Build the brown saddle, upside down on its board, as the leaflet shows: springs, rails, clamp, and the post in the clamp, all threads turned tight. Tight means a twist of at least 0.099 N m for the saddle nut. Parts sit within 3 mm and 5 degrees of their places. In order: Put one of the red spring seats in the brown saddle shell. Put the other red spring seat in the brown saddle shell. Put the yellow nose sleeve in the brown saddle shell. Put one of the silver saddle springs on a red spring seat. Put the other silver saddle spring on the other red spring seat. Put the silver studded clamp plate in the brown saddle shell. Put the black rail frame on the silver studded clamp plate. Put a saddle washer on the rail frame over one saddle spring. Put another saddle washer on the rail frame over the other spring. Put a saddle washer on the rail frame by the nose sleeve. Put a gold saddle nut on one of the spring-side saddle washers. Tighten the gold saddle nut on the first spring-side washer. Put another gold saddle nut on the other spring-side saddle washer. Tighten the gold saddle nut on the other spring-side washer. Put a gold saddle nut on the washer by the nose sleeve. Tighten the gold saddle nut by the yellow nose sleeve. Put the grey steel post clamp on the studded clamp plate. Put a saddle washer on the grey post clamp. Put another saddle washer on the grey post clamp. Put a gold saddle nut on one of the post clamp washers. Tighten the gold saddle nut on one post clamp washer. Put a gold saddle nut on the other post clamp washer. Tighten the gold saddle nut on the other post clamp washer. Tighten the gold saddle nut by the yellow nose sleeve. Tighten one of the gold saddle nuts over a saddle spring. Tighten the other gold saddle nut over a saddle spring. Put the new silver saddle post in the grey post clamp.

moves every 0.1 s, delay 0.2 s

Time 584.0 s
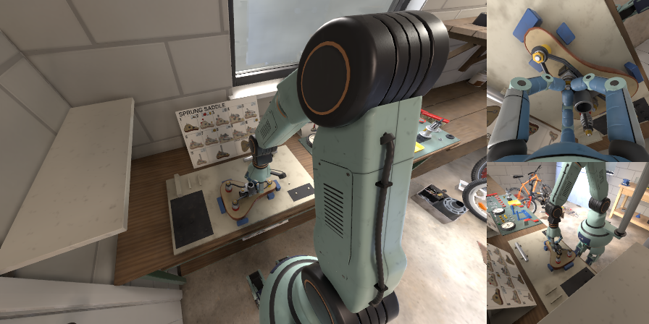C550 R514652345500600500422500438009t500487633i512507633m491505633e530518298 E478551

Rt500504498m503498498
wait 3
R500501500500506500500
R500501500500511500500
R500501500500514500500
R500501500500514500500
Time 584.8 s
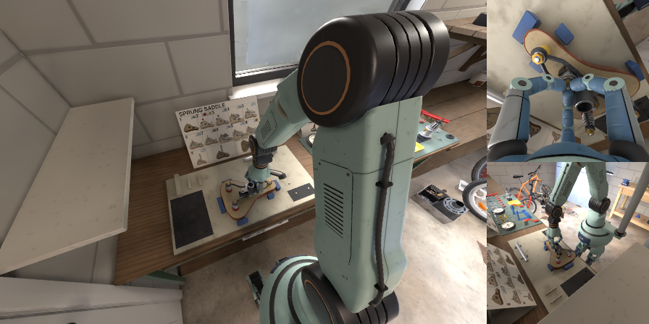C550 R514652345500600500418500442008t500488633i511506633m491506632e530518298 E478551

R500501500500514500500
R500501500500515500500
R500501500500515500500
R500501500500514500500
R500501500500514500500
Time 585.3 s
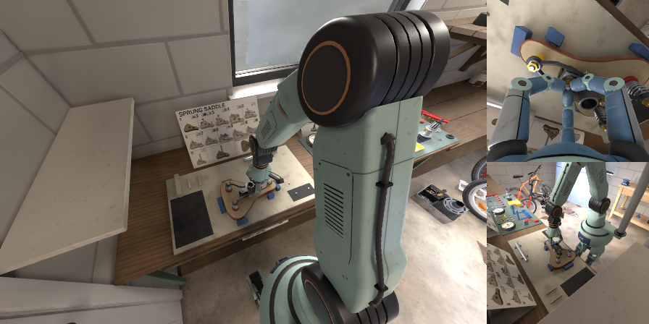C550 R514652345500600500406500466008t500488633i511506633m491506632e530518298 E478551

R500501500500514500500
R500501500500514500500i495496496m504497497
R500501500500514500500
hold
R499501500500503500500i494496496m505497497
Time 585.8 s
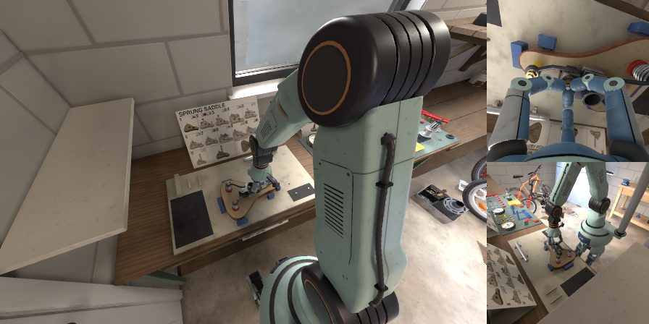C550 R514652345500600500400500491008t500488633i511506633m491505632e530518298 E478551

Rt500505498m506497496
Rt500506497i493495495m506496495
R500501500t500505497i494496496m505497496
Rt500501499i498499499m502499499
R500501500500497500500t500499500i501500500m499500500
R500501500500482500500t500496500i503502500m497502500
R500501500500466500500
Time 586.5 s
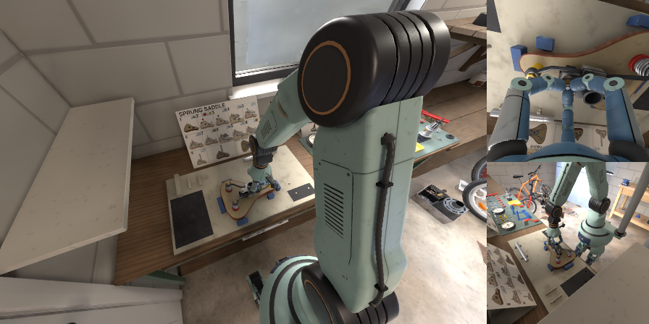C550 R514652345500600500400500496008t500488633i511506633m491505632e530518298 E478551

R500500500500460500500m497502500
R500500500500462500500
R500500500500475500500
hold
Rm499501501
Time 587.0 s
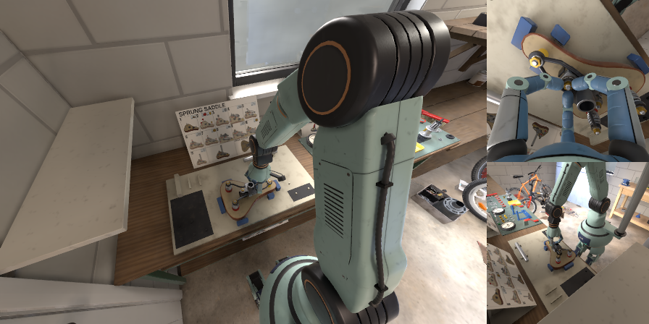C550 R514652345500600500417500444015t500484633i514508633m487507632e530518298 E478551

Rt500505500i495497500m504498501
hold
Rt500505500
Rt500501499i498499498m501499498
Rt500503497i494497495m505497496
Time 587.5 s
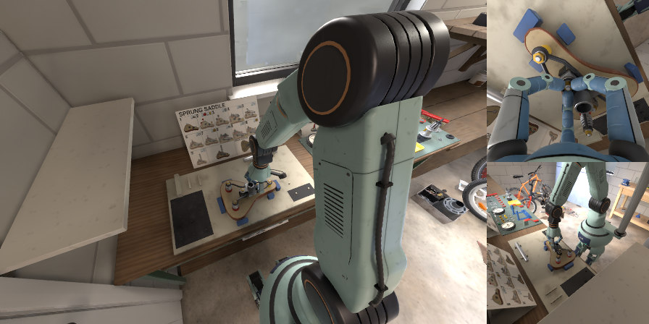C550 R514652345500600500422500437010t500487633i512507634m489507633e530518298 E478551

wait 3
Rt500504498i494496496m505497497
Rt500504497i493496495m506497496
Rt500505497i492495495m507496496
Rt500506496i491495494m508496495
hold
R500500500500501500500t500507496i490494493m509495494
R500500500500506500500t500507495i489493492m510495493
R500500500500511500500i489493491
R500500500500513500500t500508494i488493490m511494492
R500500500500514500500t500509494i487492490m512494491
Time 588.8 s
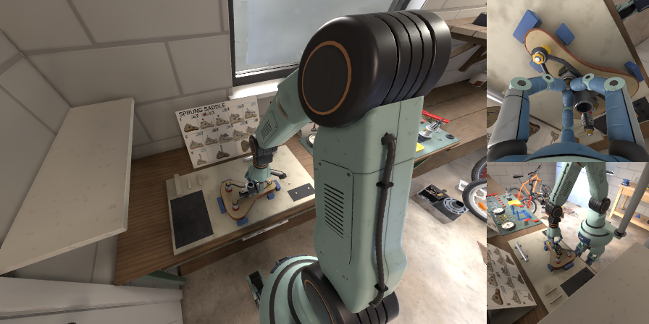C550 R514652345500600500420500441009t500488633i511507633m490506633e530518298 E478551

R500500500500514500500
R500500500500514500500t500510493i486492488m513493490
R500500500500514500500
R500500500500514500500
R500500500500514500500
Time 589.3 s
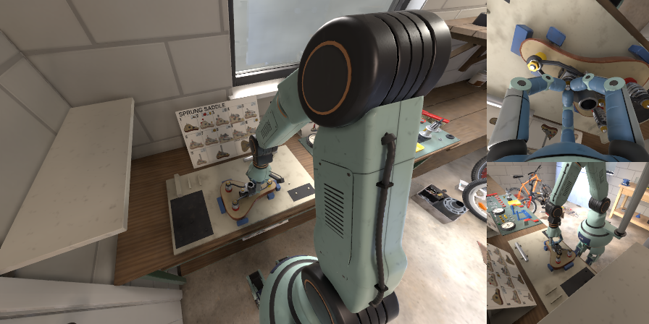C550 R514652344500600500407500463009t500488633i511507633m490506633e530518298 E478551

R500500500500514500500
R500500500500514500500
R500500500499513500500
R499500500499508500500
hold
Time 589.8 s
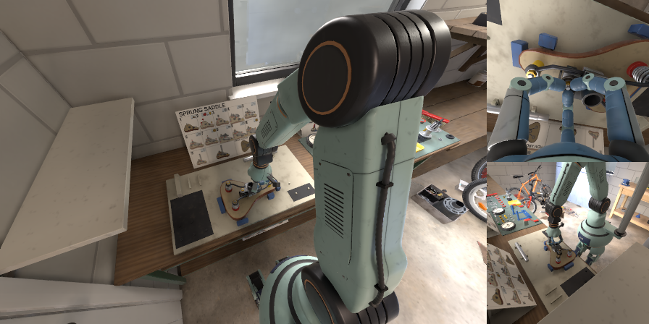C550 R514652345500600500401500489009t500488633i511507633m490506633e530518298 E478551

Rt500511492i485491487m514493489
Rt500512491i483490485m516492487
Rt500510493i486492489m513493490
Rt500503498i495497497m505497497
R500500500500497500500t500499500i501501500m499500500
R500501500500482500500t500497500i503502500m497502500
R500501500500466500500t500497500
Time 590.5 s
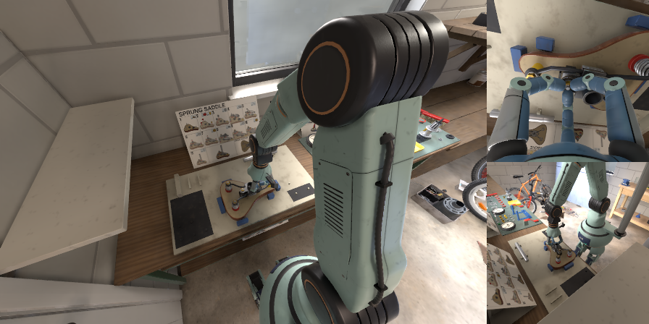C550 R514652345500600499400500496009t500487633i511506633m489506633e530519298 E478551

R500501500500458500500t500497500
R500500500500460500500t500499500
R500500499500475500500
hold
R500500500
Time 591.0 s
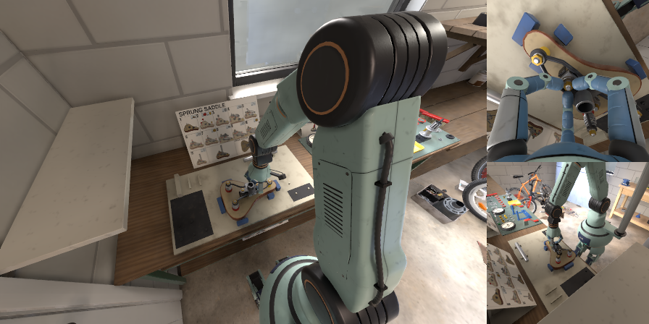C550 R514652345501600500421500439016t500484633i514508633m487508633e530519298 E478551

Rt500505500i495497499m504498500
hold
Rt500505500m504497500
Rt500500499i500499500m501500500
Rt500503497i495497496m505497496
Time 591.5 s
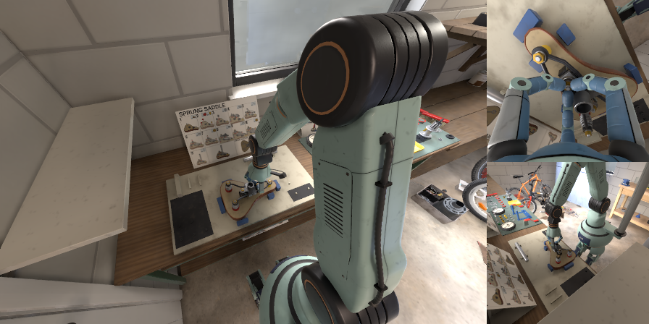C550 R514652344501600500422500437009t500488633i511507633m489506633e530519298 E478551

hold
Rt500504498
Ri495497497m505497497
Rt500505498i494496496m506497496
Ri493496496m507496496
Rt500505497i492495495m507496495
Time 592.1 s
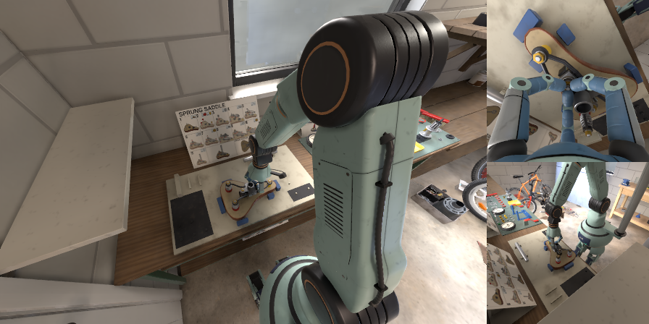C550 R514652344501600500422500437009t500488632i511506633m490506633e530519298 E478551

Rt500506497i491495494m508495494
Rt500506496
Rt500507496i490494493m509494493
Ri489494492
Rt500508495i488494491m510493492
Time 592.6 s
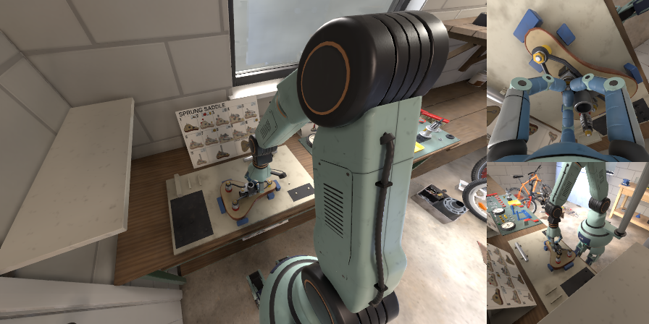C550 R514652344501600500422501437008t500488632i511506633m490506633e530519298 E478551

hold
Rt500509495i487494491m511492491
R500501500500505501500t500509494i486494489m511491490
R500501500500510500500
R500501500500512500500t500510493i485493488m512491489
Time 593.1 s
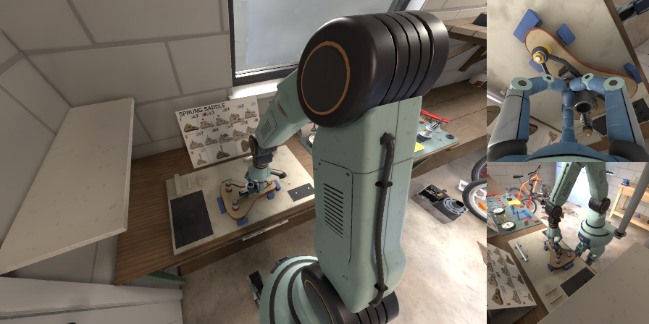C550 R514652345501600500422501437008t500488632i511505633m491507632e530519298 E478551

R500501500500513500500i484493487m513490488
R500501500500513500500
R500501500500513500500t500511492i483492486m514489487
R500501500500513500500
R500501500500513500500t500512492i481492485m515488486
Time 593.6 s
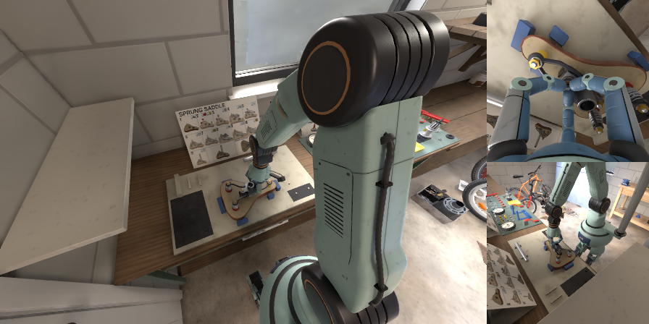C550 R514652345500600500411500455008t500489632i511505633m491507632e530519298 E478551

R499501500500513500500t500513491i481491484m516488485
R499501500500513500500
R500501500500513500500i480491483m517487484
R500501500500512500500
R499501500500508500500
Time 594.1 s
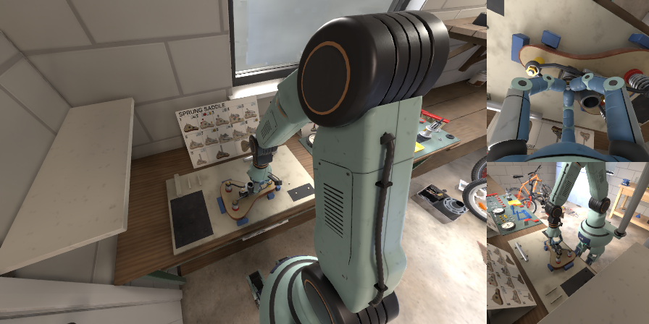C550 R514652345500600500403500475008t500489632i511505633m491507632e530519298 E478551

hold
hold
R500500500
hold
hold
Ri479492482m516487483
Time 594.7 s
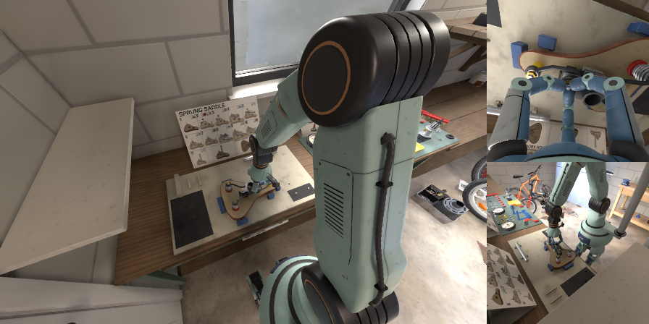C550 R514652344500600500401500489007t500489632i511505633m491506633e530518298 E478551

Rt500512492i482492485m514489486
Rt500505497i492497495m506495495
R499501500500499500500t500499500i501500500m499500500
R499501500500487500500t500497500i502501500m498501500
R500501500500472500500t500496500i504502500m496502500
R500501500500464500500
R500500500500463500500
R500500500500476500500i500501500
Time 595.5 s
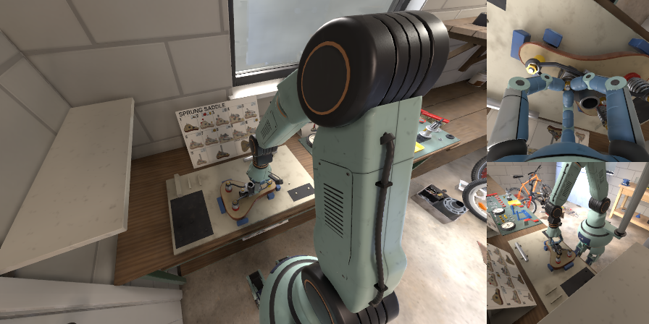C550 R514652345500600500408500462013t500485632i513506633m488507632e530519298 E478551

R500500500500490500500m499500500
hold
Rt500504500i496499500m503498500
R500500500500500500500t500505500i495498500m504497500
Rm504497500
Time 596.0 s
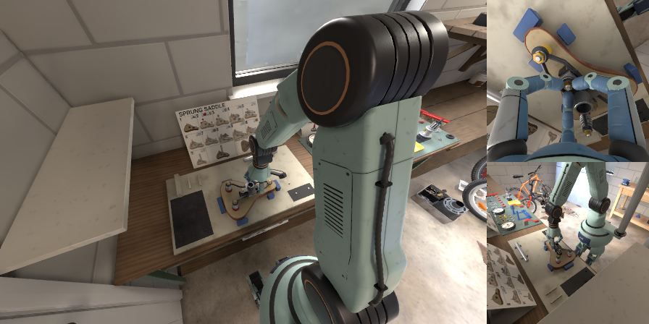C550 R514652344500600500423500437016t500484632i514508633m487508633e530519298 E478551

Rt500499500i500500499m504497500
Rt500503497i495497496m505497496
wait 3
Rt500504498i494496497
Ri494496496m505497496
Rt500505497i493495495m506497495
Ri492495495m507496495
Rt500506496i492494494m507496494
Ri491494494m508495494
Rt500507496i490493493m509495493
hold
Rt500508495i489492492m510494492
Ri488492491m511494491
Rt500509494
Rt500510494i487491490m512493490
hold
Rt500511493i486490489m514492489
hold
Rt500511492i485489487m515492487
hold
Rt500513491i484489486m516491486
Ri483488485m517491485
hold
R500501500500504500500t500514490i482487484m518490484
R500501500500510500500
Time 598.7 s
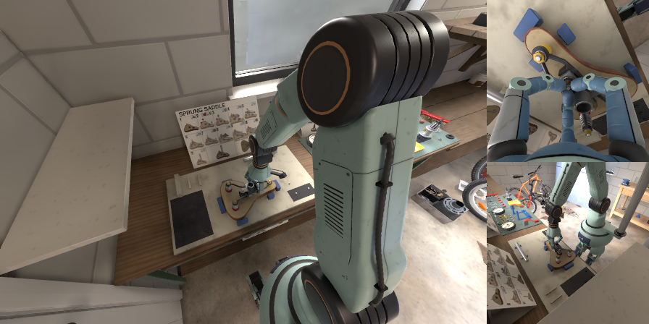C550 R514652345501600500423500437009t500488632i512507633m490506632e530518298 E478551

R500501500500513500500
R500501500500513500500
R500501499500512500500
R500501499500513500500
R500501499500513500500
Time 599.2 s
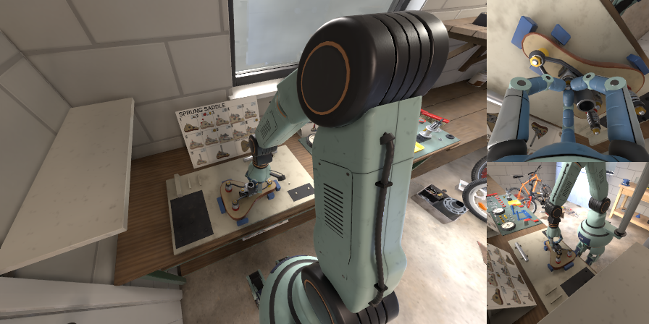C550 R514652345501600500413501450009t500487632i513506633m491507632e530519298 E478551

R500501499500513500500
R500501499500513500500i480490483m515488484
R500501499500513500500
R500501499500513500500
R500501500500512500500
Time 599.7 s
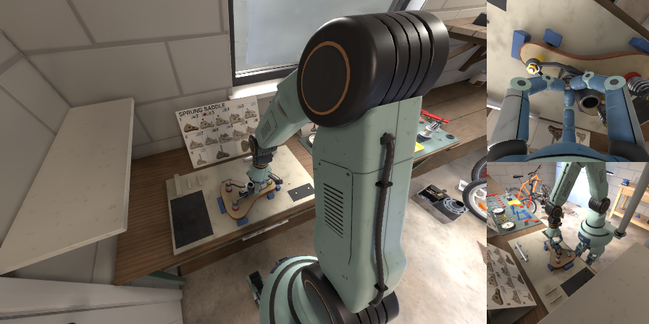C550 R514652345501600500404501472009t500488632i513504633m492508632e530519298 E478551

R499501500500508500500i480493485m514487485
hold
hold
R500500500
hold
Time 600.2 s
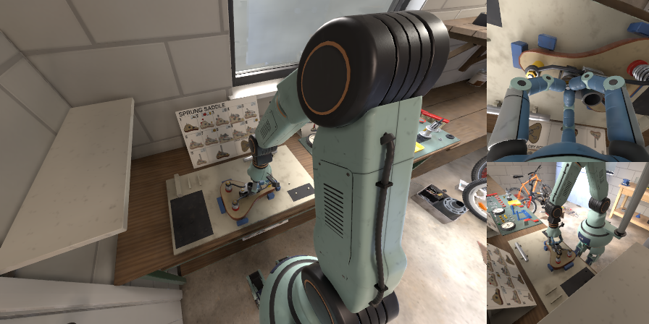C550 R514652345501600500401501489008t500488632i512504632m492507632e530518298 E478551

hold
Ri480494484m514486484
Rt500513491i481493485m514487485
Rt500506496i490497494m507493494
R499501500t500499500i500500501m500500501
R499501500500491501500t500497500i502501500m498501500
R500502500500475501500t500496500i503502500m497502500
R500502500500465500500t500497500
R500500500500462500500t500499500
R500500500500472500500
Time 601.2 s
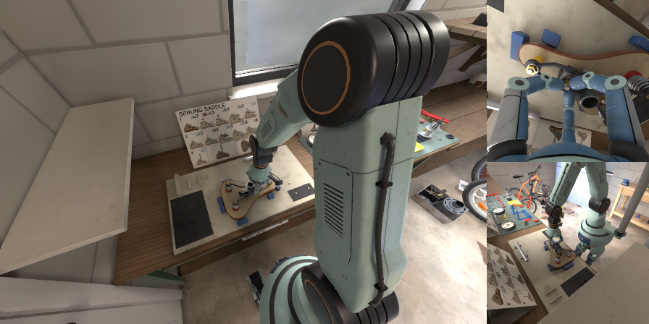C550 R514652344500600500406500465013t500485632i514505632m490508632e530519298 E478551

R500500500500487500500i500501500m498500500
Ri499502500m498500500
Rt500501500i498502500m500498500
Rt500505500i495499500m503497500
hold
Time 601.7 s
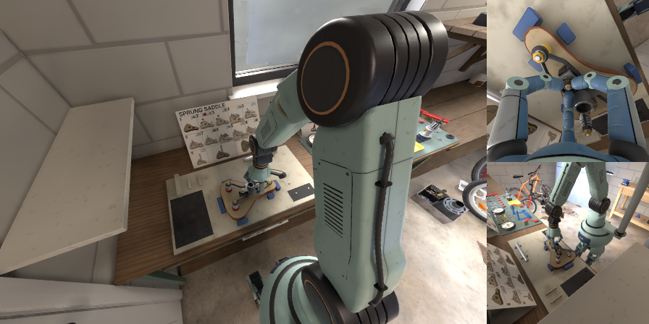C550 R514652344500600500423500436015t500484632i514507633m488509632e530519298 E478551

Ri498499500m504497500
Rt500499500i500500499m502499500
Rt500503498i494497496m504497497
hold
Rt500504498
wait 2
Ri494496497
Rt500505497i494496496m505497496
Ri493495496m506497496
Rt500506496i492495495m506496495
Rm507496495
Rt500507496i491494494m508496494
hold
Rt500508495i490493493m509495493
Ri489493492m510494492
Rt500509494i488492492
Ri488492491m511493491
Rt500510493i487491490m512493490
hold
Rt500511492i486491489m513492489
hold
Rt500512492i485490488m514492488
Rt500513491i484489487m515491487
hold
R500501500500504500500t500514490i483489486m516491486
R500501500500509500500i482488485m517490485
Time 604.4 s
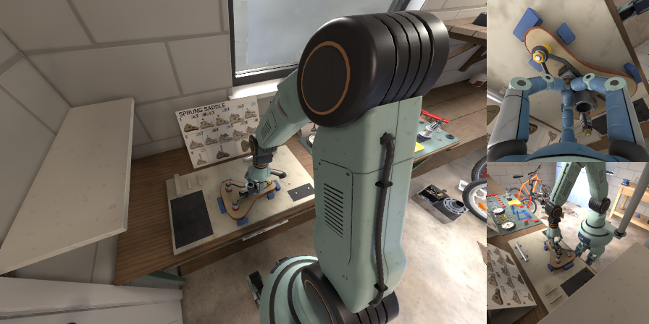C550 R514652345500600500423500437009t500487633i512507633m490506632e530519298 E478551

R500501500500512500500
R500501500500512500500t500515489i481488484m518489484
R500501500500513500500
R500501499500513500500
R500501499500513500500
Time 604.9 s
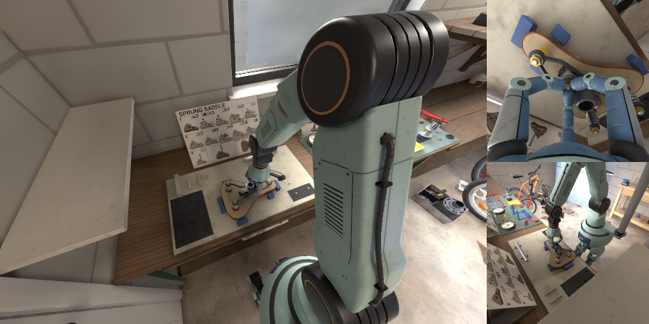C550 R514652345500600500414500449009t500487633i513506633m491506632e530519298 E478551

R500501499500513500500
R500501499500513500500
R500501499500513500500
R500501499500513500500
R500501499500513500500i479491483m515487483
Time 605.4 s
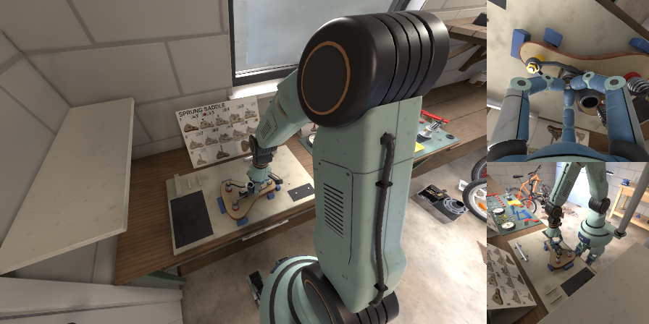C550 R514652345500600500404500471009t500487633i513505633m492507633e530519298 E478551

R500501499500510500500
hold
Ri480493485m514487484
hold
R500500500
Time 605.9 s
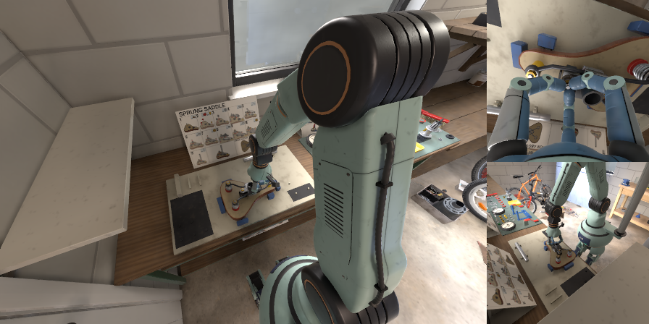C550 R514652345500600500401500489008t500488632i513504633m493507632e530518298 E478551

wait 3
Ri479494485m514486484
Rt500508494i488496492m509492492
R500501499t500501499i499499499m501499499
R500502499500493500500t500498500i502501500m498501500
R500502499500478500500t500496500i504502500m497502500
R500501499500466500500m497502500
R500501499500462500500
R500500500500468500500i500501500
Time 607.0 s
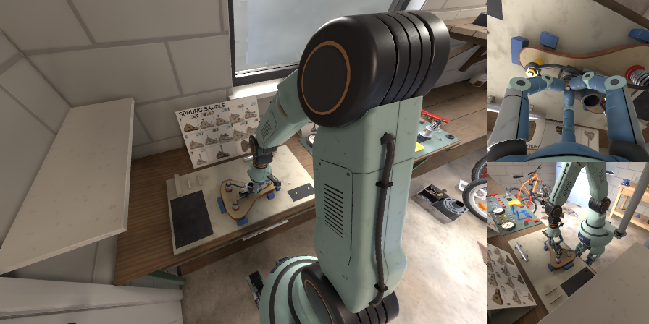C550 R514652345500600500402500481009t500487632i513504632m492507632e530518298 E478551

R500500500500484500500i499501500m497501500
Ri498501500m497500501
hold
Rt500505501i495499500m503497501
Rt500505500i495499500m504497500
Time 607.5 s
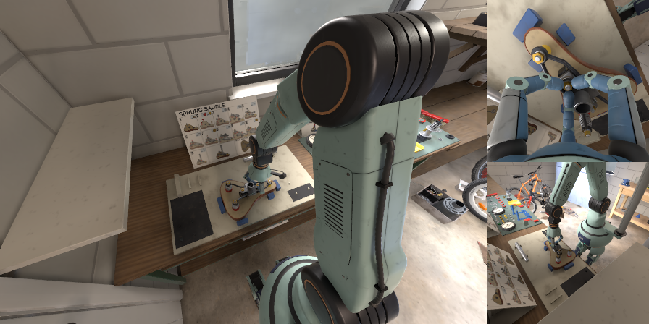C550 R514652344500600500423500436016t500484632i516506633m488509632e530518298 E478551

Rt500505500i495498500m504497500
Rt500501499i499500499m501499499
Rt500504497i495497496m505497496
hold
Ri494497497
Rm505497497
Rt500505497i494496496m506496496
Ri493496496
Rt500506496i492496495m507496495
hold
Rt500507496i491495494m509495494
Rt500508495i490494493
Rm510494493
Rt500509494i489493492m511494492
hold
R500500500500503500500t500510493i488493490m512493491
R500500500500508500500i487492490
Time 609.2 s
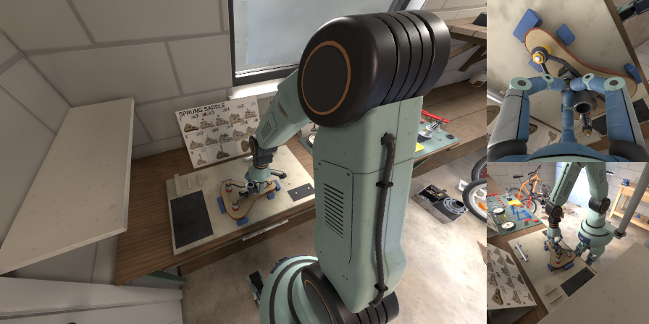C550 R514652344500600500423500437009t500487633i511506633m490506633e530518298 E478551

R500500500500511500500t500511493i486492489m513492490
R500500500500512500500
R500500500500513500500t500512492i484492488m514491489
R500501500500513500500t500512491i484491487m514490488
R500501500500513500500t500513491i483491486m514489487
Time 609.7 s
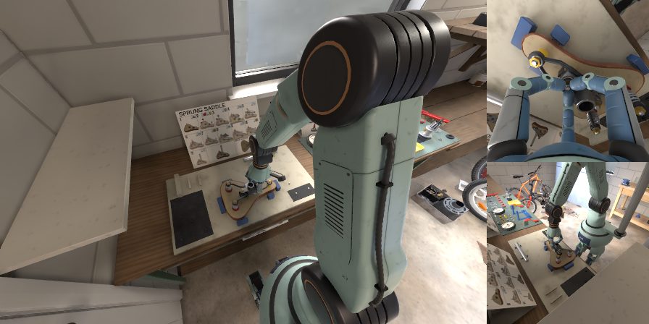C550 R514652344500600500414500449009t500487633i512506633m490507633e530518298 E478551

R500500500500512500500t500513490i482491485m515489486
R500500500500513500500
R500501499500513500500t500514490i480491484m515487485
R500500499500512500500
R500500500500513500500t500515489i479492483m516486484
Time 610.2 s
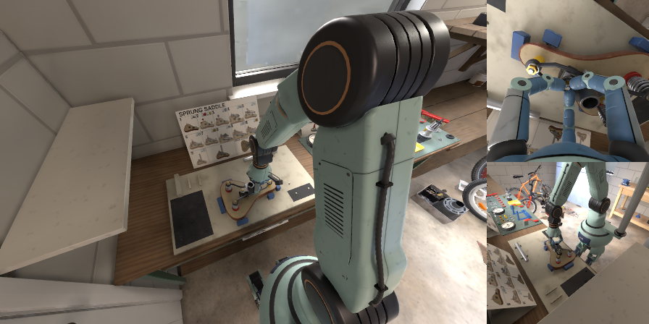C550 R514652344500600500404500473009t500488633i513504633m492508633e530518298 E478551

R500501500500510500500
R500501500500505500500
hold
hold
Rt500508494i488496491m509491492
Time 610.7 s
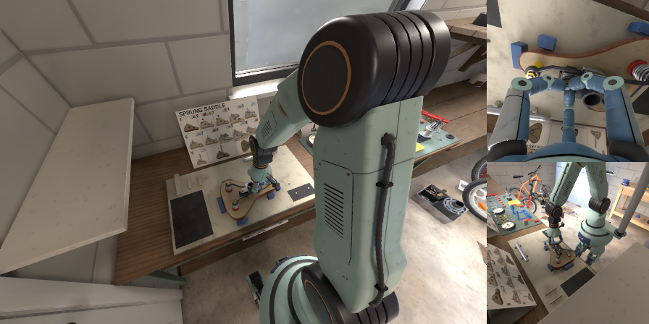C550 R514652344500600500401500490008t500488633i512503632m492508632e530518298 E478551

R500501500500497500500t500501499i499499499m501499499
R500501500500486500500t500498500i502501500m499501500
R500501500500476500500t500496500i504502500m496502500
R500501500499481500500t500492500i506504500m493504500
Ri505505500m492503500
Rt500497500i502504500m495501500
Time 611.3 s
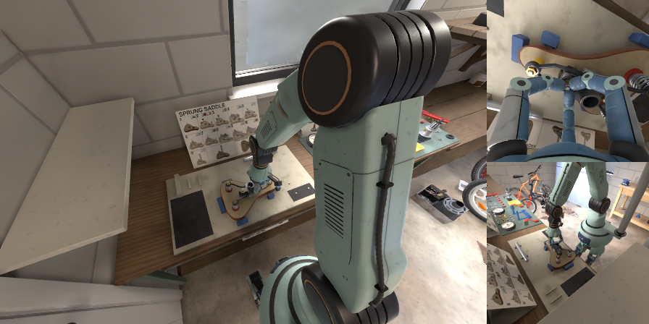C550 R514652344500600500404501471011t500486633i513504632m490508632e530518298 E478551

hold
hold
R500501500500489500500t500501500m500499500
R500501499500479500500t500504498i496498498m503497498
R500501499500479500500t500502500i497499500m502498500
